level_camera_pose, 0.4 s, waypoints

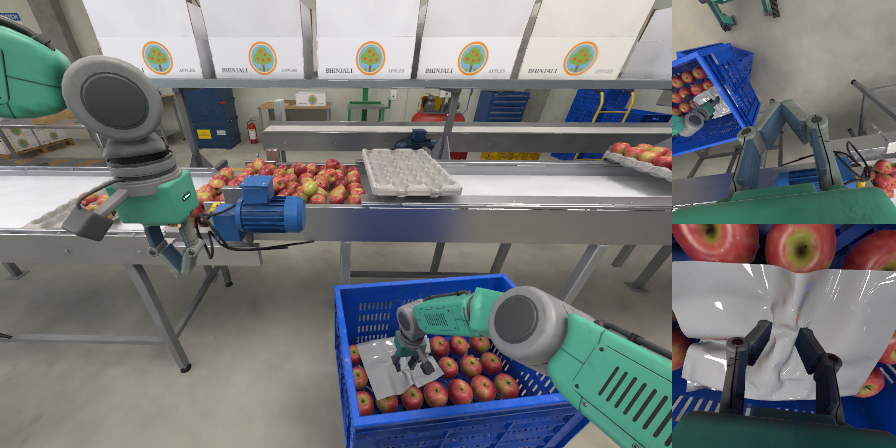R 206 767 456, 1 100 0, -99 1 -10, 28. L -217 245 292, 0 100 0, -100 0 1, 0. Base. Head 0 31. Camera 1391, 0 52 86, 100 0 0
R552692364501600500401501490028 L446561323500600500400500501000 B500500500 E500500

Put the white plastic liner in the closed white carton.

R552692364500600500401500490009 B501500500
